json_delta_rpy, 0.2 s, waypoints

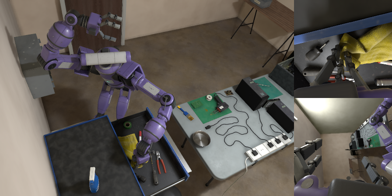R 242 142 805, -23 95 -22, -18 -26 -95, 128. L 583 447 38, 0 0 -100, -73 -69 0, 8. Camera 1260 531 1555, -64 -11 -76, -29 95 11

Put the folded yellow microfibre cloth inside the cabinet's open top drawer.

{"right": {"position": {"x": 0.2, "y": 0.0, "z": 0.0}}, "left": {"position": {"x": 6.9, "y": 6.4, "z": 0.3}, "rotation": {"roll": 0.0, "pitch": 0.0, "yaw": -0.5}, "grip": 0.33}}
